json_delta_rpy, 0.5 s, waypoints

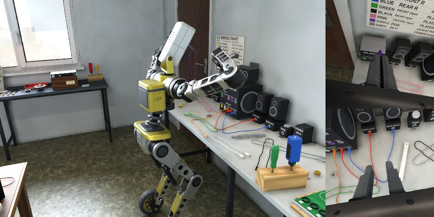R 373 -219 338, 57 0 -82, 0 -100 0, 23. L 559 549 457, 75 -14 -64, -18 -98 0, 2. Base. Camera -641 -1383 698, 40 86 -33, 90 -43 -4

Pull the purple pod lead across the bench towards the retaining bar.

{"left": {"position": {"x": -0.1, "y": -0.1, "z": 0.1}, "grip": 0.00}}
